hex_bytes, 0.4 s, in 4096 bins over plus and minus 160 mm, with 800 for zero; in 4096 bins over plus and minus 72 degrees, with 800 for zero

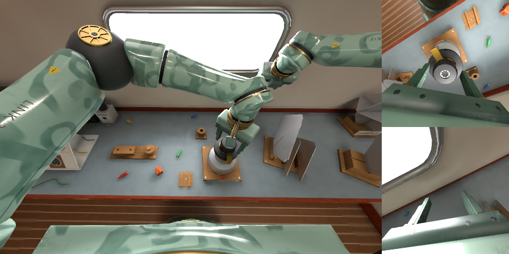R 308 308 465, 15 82 55, 97 0 -26, 72. L 134 392 232, 0 100 0, -75 0 66, 75. Base. Head 0 52. Camera 571, 0 79 62, 100 0 0

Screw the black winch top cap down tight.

80080080080080080057E80C8036748008027E3523800800800800800
